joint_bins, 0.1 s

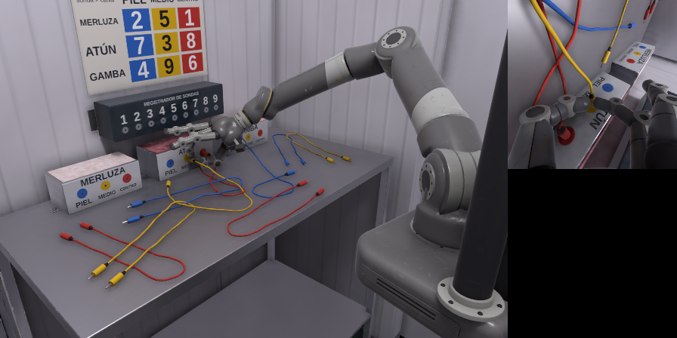R joints 38 58 57 89 7 37 -115, 753 201 48, 31 78 -55, -8 59 80, 3, tips 0 -16 159, 30 95 176, 0 11 161, -30 106 171. Torso joints 682. Base. Camera -266 682 475, 76 -52 -39, -58 -82 -2

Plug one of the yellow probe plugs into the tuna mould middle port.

127 128 128 127 128 129 128 0 128 128 128 128 128 128 128 128 128 128 128 128 128 128 128 128
